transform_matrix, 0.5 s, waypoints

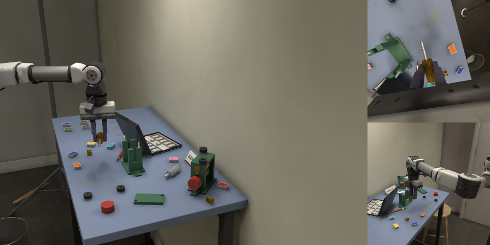R 699 138 108, 0 0 -100, -92 39 0, 22. Base. Camera 304 -1002 603, 51 79 -35, 84 -54 0
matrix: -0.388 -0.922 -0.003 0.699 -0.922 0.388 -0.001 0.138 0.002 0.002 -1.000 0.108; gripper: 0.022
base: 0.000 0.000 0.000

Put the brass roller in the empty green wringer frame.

matrix: -0.212 -0.977 -0.006 0.770 -0.977 0.212 -0.002 0.075 0.003 0.006 -1.000 0.140; gripper: 0.000
